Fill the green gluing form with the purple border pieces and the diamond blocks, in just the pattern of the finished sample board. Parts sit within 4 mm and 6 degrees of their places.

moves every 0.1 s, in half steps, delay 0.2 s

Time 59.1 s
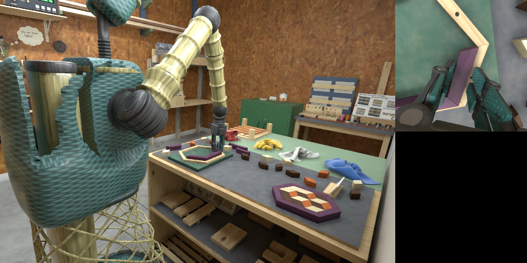C516 R536612564500600500596500530032e507449512

R500474500
R499480498
hold
R498500501
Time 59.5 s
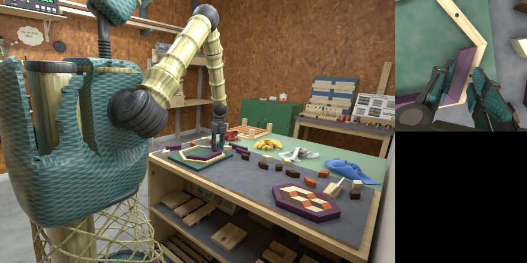C516 R536608564500600500595500530032e506446510

hold
R500498500500500500511
R508488503500498500500
R523480507500494500500
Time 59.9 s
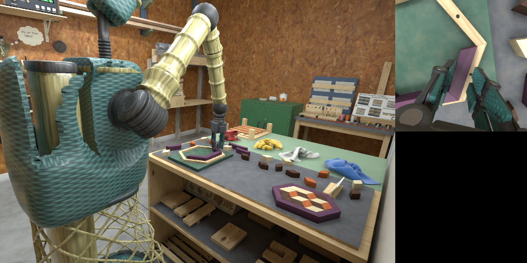C516 R536608564500600500595500530033e506446510

R555480518500486500500
R585486528500478500500e563520483
R609494536501470502500e586536481
R617500539501464502500e589546482
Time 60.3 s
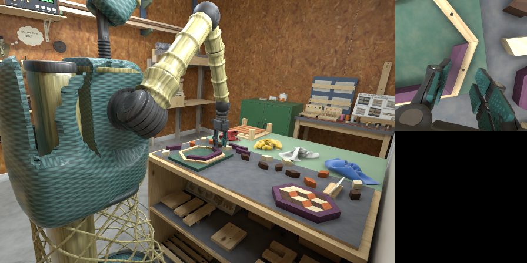C516 R544604567500600500593500537043e513448507

R611504537500466500500e582554487
R598508533501472497500e567552492
R567516523501482497500
R535518512502490499500
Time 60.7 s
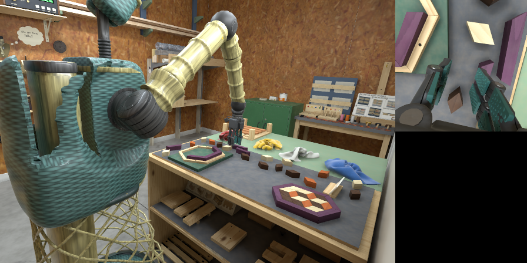C516 R571605575499600500580501560043e531459504

R512512506
hold
hold
hold
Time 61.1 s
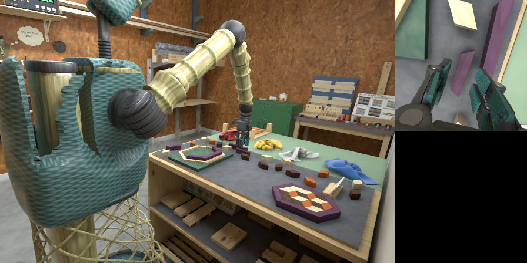C516 R576608577500600500577500564043e535463504

hold
hold
R496498502
hold
hold
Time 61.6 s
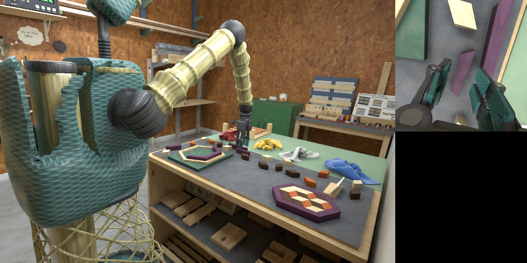C516 R576608577500600500577500563043e534463504

hold
R505512496
R510526493500500500492
R510534493
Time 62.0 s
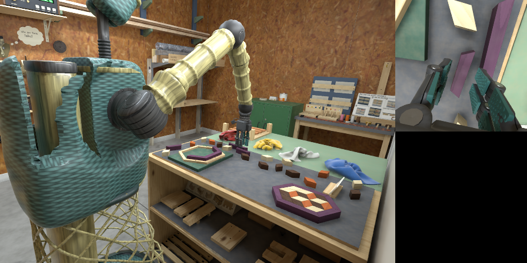C516 R575608577500600500577500563043e535463504

R506534495
R503526496
R499514498
R499506498
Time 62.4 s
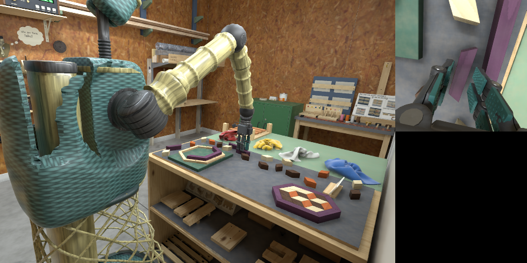C516 R577615575500600500577500563035e537467506

hold
R500500500
R500500500500500500480
hold
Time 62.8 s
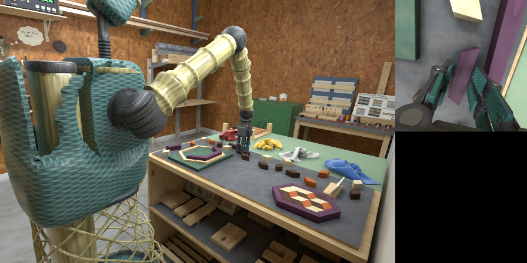C516 R577616575500600500577500563035e537468506

hold
hold
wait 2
R500488500
R500468500
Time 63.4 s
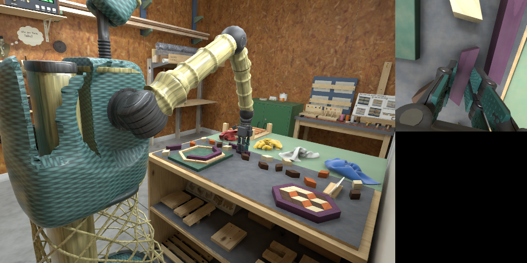C516 R577616575500600500577500563023e537468506

R498450501
R498442501e490466478
R500452500e493474481
R500476500e497488490
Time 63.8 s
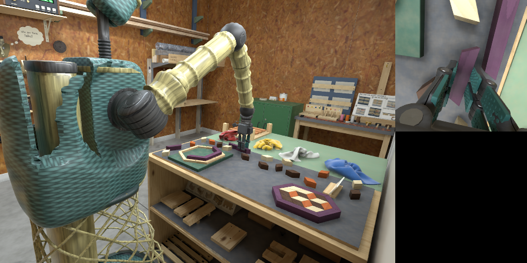C516 R577609575500600501577500563023e535462503

Re500498500
hold
hold
R493490499500498500500
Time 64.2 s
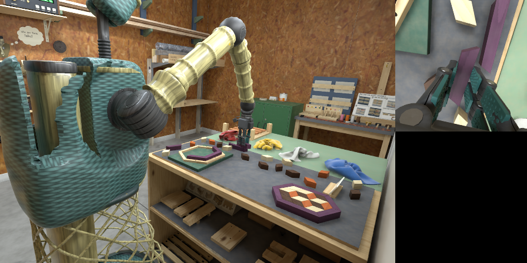C516 R577604575500600500577500563023e535460502

R482480500500494500500
R455476499499484498500
R428478499499476498500
R404486500498464501500e471468492
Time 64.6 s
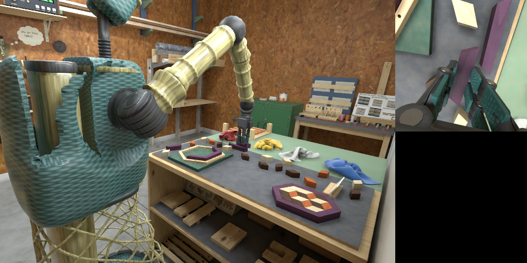C516 R575602575500600500575500566023e532457501

R391492499499456503500e475472490
R388498498498450501500e471476496
R386500499500448500500e471478500
R385500500501448502500
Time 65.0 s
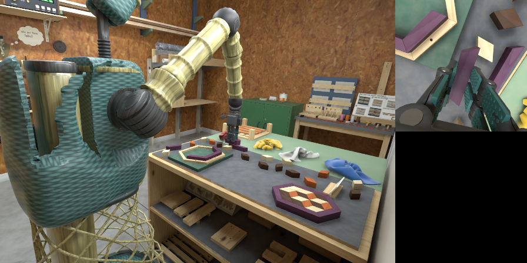C516 R554599575500600500553500585023e524450500

R388500498499452503500
R400504499499460503500
R413510500498470501500
R440512500500482500500
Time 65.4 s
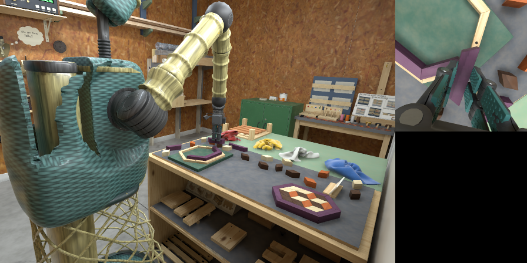C516 R529599575500600500519500598023e517446502

R469514500501490502500
R488508499
R496504502
R498500501500500500500
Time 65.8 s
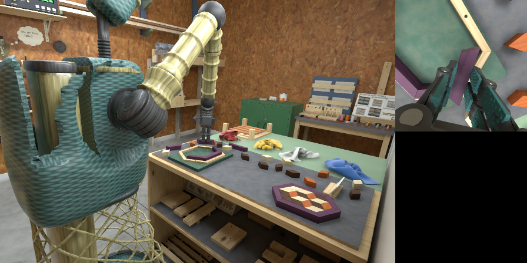C516 R518602575500600500506500600023e514447505

hold
R500498500
hold
R502498499
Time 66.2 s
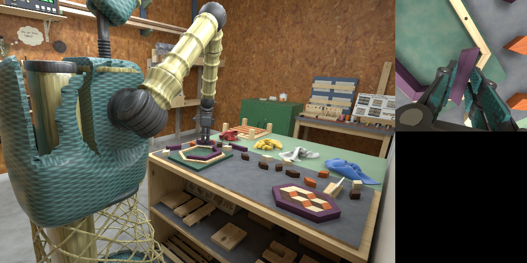C516 R518602575500600500506500600023e513447505

hold
R502500499
R502500499
hold
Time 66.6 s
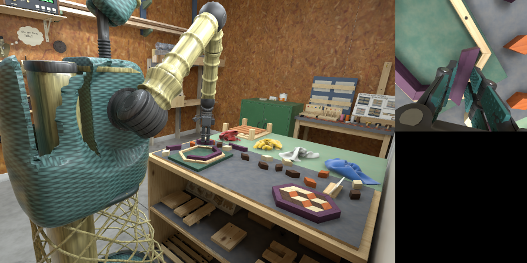C516 R518602575500600500506500600023e514447505

hold
R498504501e503504501
R499510503500502500500e503508505
R499518503e503512512
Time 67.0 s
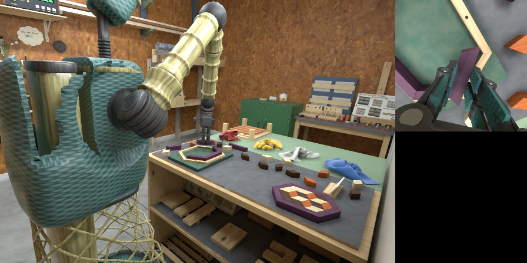C516 R518603575500600500506500600023e514447505

R498526501e503516516
R498534501e501520521
R501534502e500520522
R508522507502512499500e496514520
